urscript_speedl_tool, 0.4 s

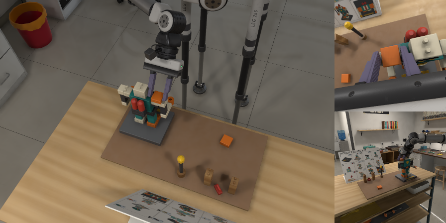R -69 816 623, -23 78 -59, -93 1 38, 39. Base. Camera 1025, -4 82 56, 100 5 0

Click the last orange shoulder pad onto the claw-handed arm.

speedl(in_tool([-0.006, -0.008, -0.046, -0.01, 0.00, 0.01]), a=5)
rq_move(164)
set_base([0.000, 0.000, 0.000])
